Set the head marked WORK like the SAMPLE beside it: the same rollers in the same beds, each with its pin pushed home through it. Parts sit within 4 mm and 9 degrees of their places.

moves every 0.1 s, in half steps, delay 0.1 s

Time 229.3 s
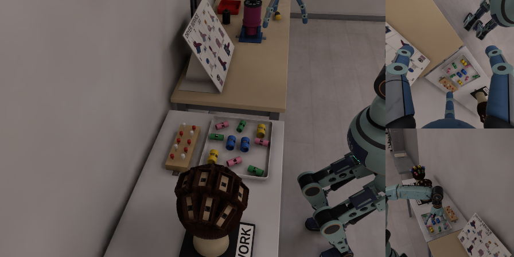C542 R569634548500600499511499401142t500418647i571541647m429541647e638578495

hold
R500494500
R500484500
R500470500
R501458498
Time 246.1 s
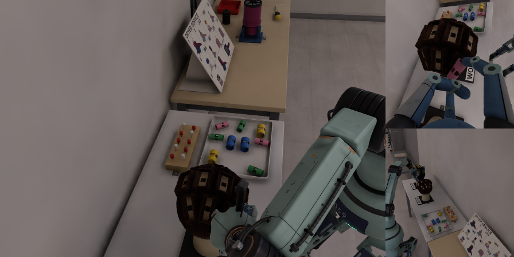C542 R504664360485562577576557469050t500528602i532517647m469519647e572609375

hold
hold
R501502498
R499502497
hold
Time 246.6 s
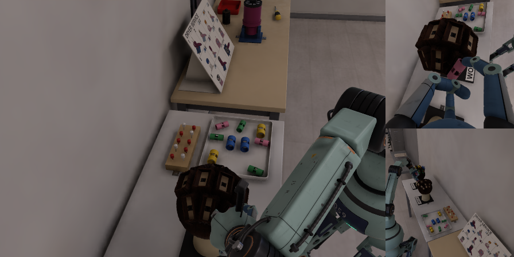C542 R504664359485562577576557469050t500528602i532518647m469519647e572609374

hold
hold
hold
hold
R501500506492494502500
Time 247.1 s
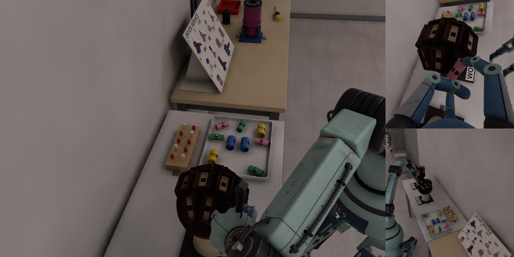C542 R504664359485562577577557470051t500528602i532518647m469519647e572610374

R503498511486488503500
R503498511488488504500
R501502506492494502500
R498504503
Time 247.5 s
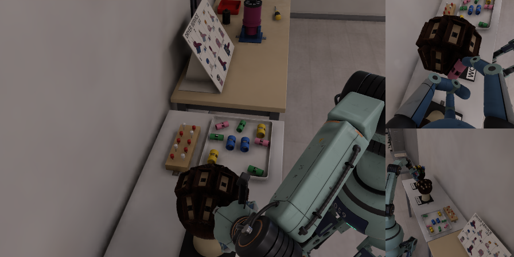C542 R504664361478568570577556470051t500528602i532518647m469519647e576602380

R498502503
R499502502500498500500
hold
hold
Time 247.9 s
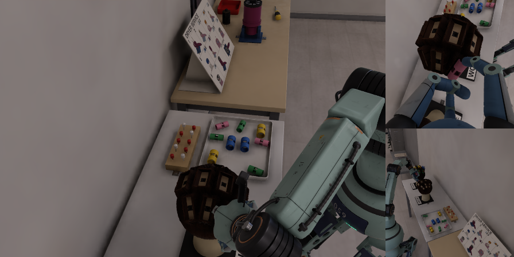C542 R504665361478568570578556471050t500528602i532517647m469519647e576602380

hold
Rt500500499i504502500m496502500
hold
Rt500501501i504502500m496502500
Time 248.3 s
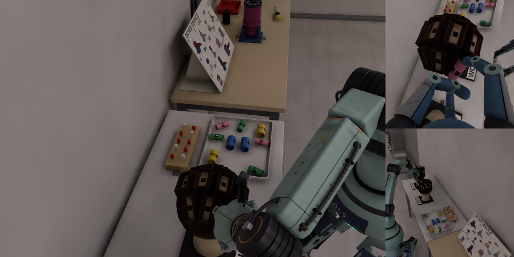C542 R504665361478568570578556471054t500528601i534519647m467520647e576602380

Ri502502500
hold
Ri500501500
Rt500500499
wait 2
R502500501t500500501
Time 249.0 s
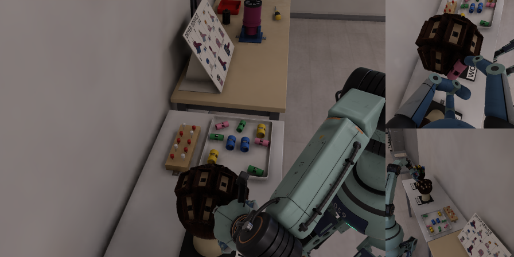C542 R504665362478568570578556471058t500529602i536520647m465521647e576602380

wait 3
Rt500499499m499500500
hold
hold
Rt500500501
Ri496498500m504497500
hold
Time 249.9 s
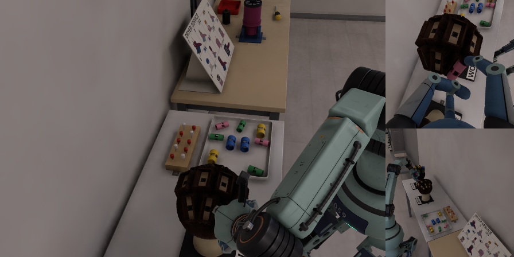C542 R504665362478568570578556471056t500528603i535520647m465520647e576602380

Ri496498500
Rt500500499m502499500
hold
Ri497499500m503499500
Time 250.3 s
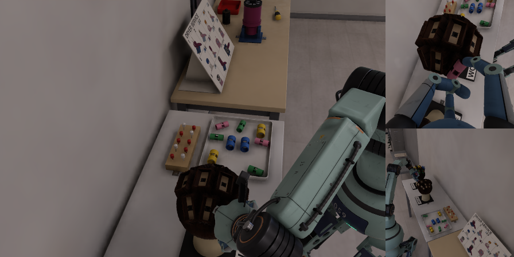C542 R504665362478568570578556471052t500528602i532518647m468518647e576602380

Ri496499500m504499500
Rt500500501m505499499
Ri495499499
hold
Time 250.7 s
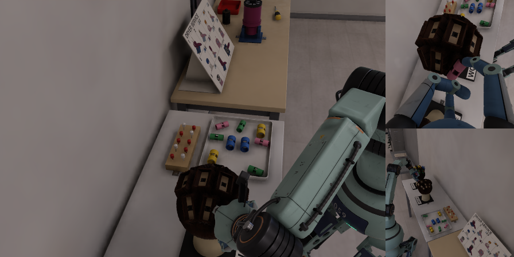C542 R504665362478568570578556471051t500528602i532518647m469518647e576602380

Rt500500499m504500499
hold
hold
R501498498
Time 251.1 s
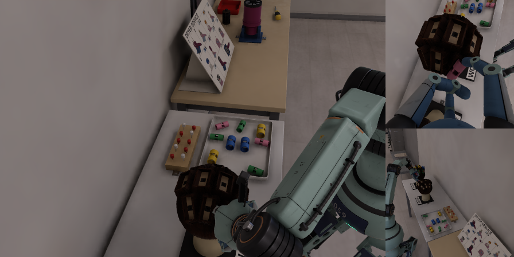C542 R504665362478568570578556471051t500528602i531518647m469518647e576602380

hold
R501498498
R501498498
R502498497505494508500
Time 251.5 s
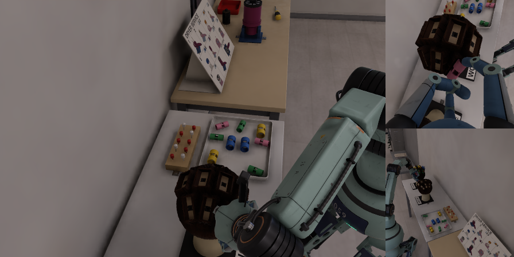C542 R504664361478568570578556471050t500528602i531518647m469518647e576602380

R505500496512490515500
R506500494516488517500
R505502496514488516500
R504500498508492510500
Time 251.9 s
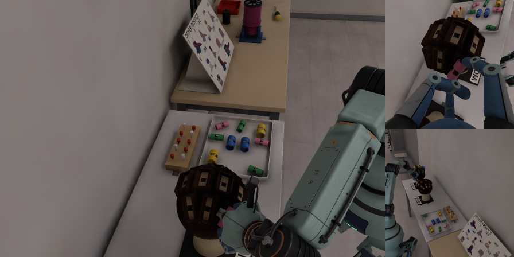C542 R505664360463557574572567484051t500528602i531518647m468518647e579600379

R501500498
hold
hold
hold
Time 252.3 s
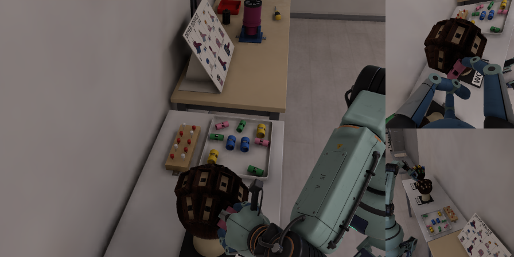C542 R505664360463556574572568485051t500528602i531518647m468518647e580600379

R503502499507494507500
R506502499512490515500
R507502497511488516500
R507504497510488514500
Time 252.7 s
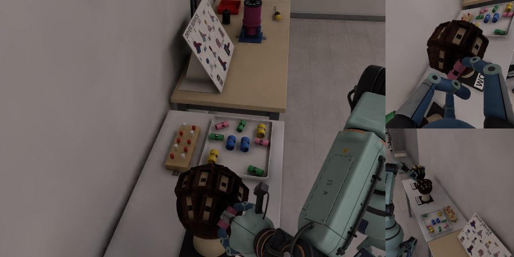C542 R506664360452547574566575495050t500528602i531518647m468518647e582599379

R504504500508492510500
R501502503
hold
hold
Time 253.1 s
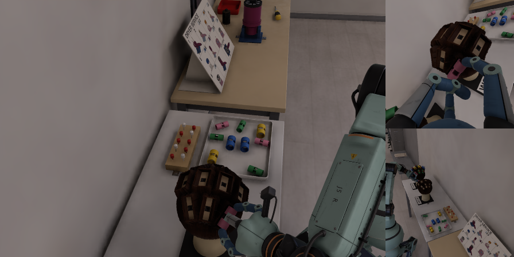C542 R506664360449543574564577499050t500528602i531518647m468518647e582599379

hold
hold
Rt500500501i504502500m496502500
hold
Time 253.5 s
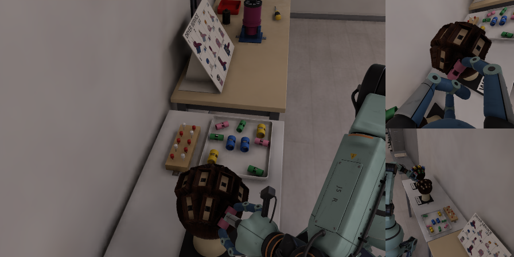C542 R506664360449543574564577499053t500528602i533518647m467519647e582599379

Rt500500499i504502500m496502500
Rt500500499i503502500
Ri501501500m499501500
Rt500500501
hold
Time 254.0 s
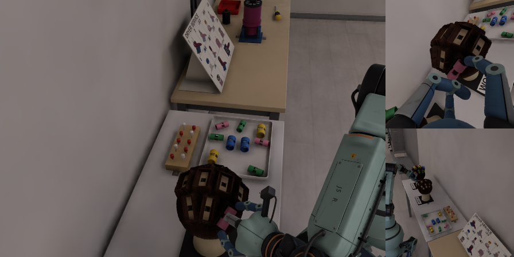C542 R506664360449543574564577499057t500528602i535520647m464521647e582599379

hold
hold
Rt500500499
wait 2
R504494490t500500501
R507484481497502501500
R512474472492502502500
R513464471487504506500
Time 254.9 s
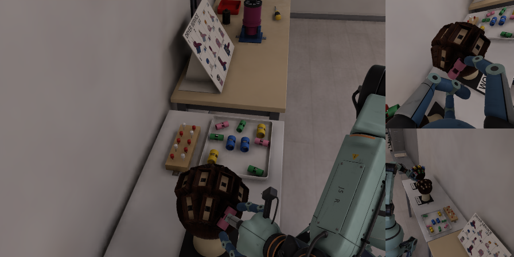C542 R507662357450544574563577497057t500528602i535520647m464521647e583599378

R508454486481506507500t500500499
R500452507476508509500
R493456534472510511500
R492462551469512512500t500500501
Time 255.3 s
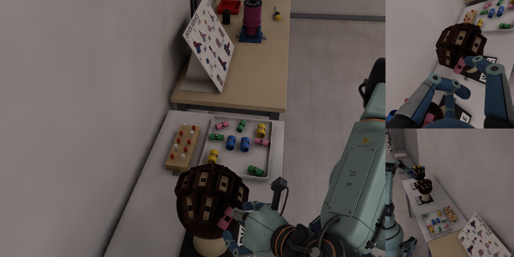C542 R508652357450554568557579478057t500528601i535520647m464521647e587593384

R493472561468512511500
R492480566466514510500
R495488565466516510500
R498492564466516510500t500500499
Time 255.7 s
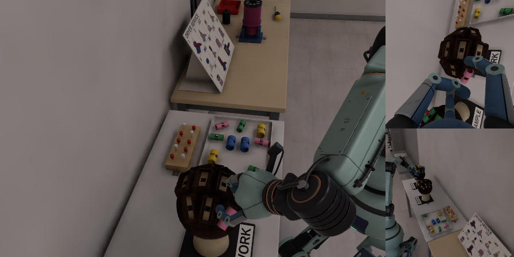C542 R506647371452566558547575453057t500528603i535520647m464521647e593585398

R499498563467518508500
R502502562468518506500
R503504560468518506500t500500501
R503506560466520505500t500500501
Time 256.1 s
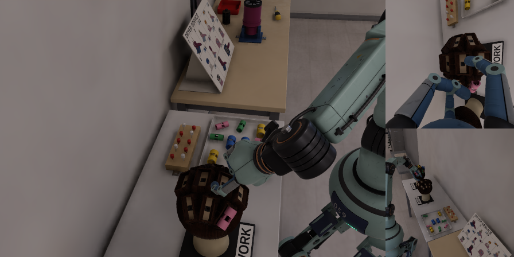C542 R507648384455577546535563430057t500528602i535520647m464521647e601580410

R506510558467522503500
R508512556468522502500
R508514556468522502500t500500499
R510516556468522502500
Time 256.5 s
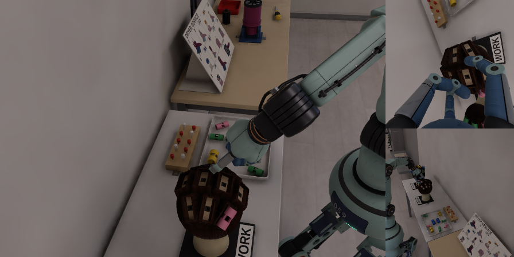C542 R508651397460586533520543412057t500528602i535520647m464521647e608577416

R513520555469522500500
R513520555471524498500t500500501
R512522552472524497500t500500501
R513524551472524497500
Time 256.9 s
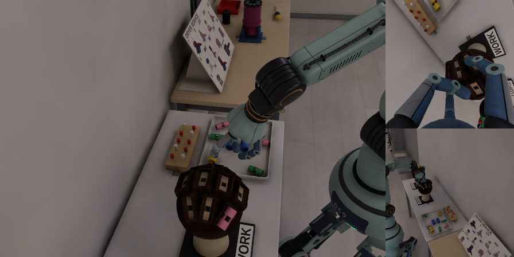C542 R511655407465591521505524403057t500528602i535520647m464521647e615576418

R515526552473526495500
R520528552472526492500t500500499
R520532552472526492500
R520534552472526492500
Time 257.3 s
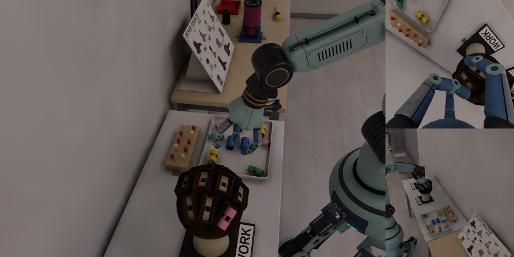C542 R515662420472596505484500401057t500528602i535520647m464521647e617576416

R523536550473526490500t500500501
R525538551474526489500t500500501
R527542552475526487500
R528546553478526486500
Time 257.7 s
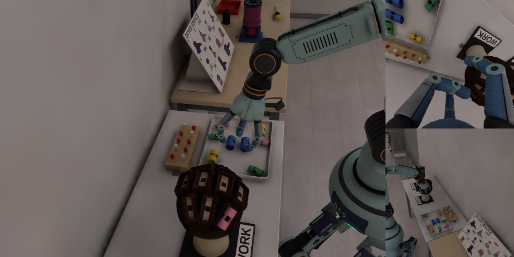C542 R521670431479597489464482408057t500528603i535520647m464521647e612577415

R534552556480524487500t500500499
R538560556482520487500
R543566557487514490500
R547574557494508494500t500500501
